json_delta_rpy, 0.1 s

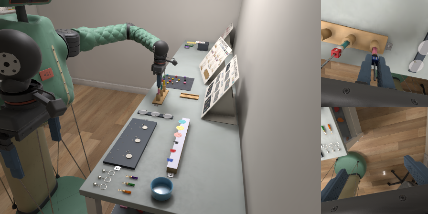R 508 -539 1191, 0 0 -100, 0 -100 0, 110. L 560 377 982, 0 0 -100, -1 -100 0, 12. Base. Camera 834 -859 1526, -18 86 -48, 97 23 4

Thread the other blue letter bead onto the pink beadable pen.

{"left": {"position": {"x": 0.5, "y": 0.3, "z": -0.2}, "grip": 0.20}}
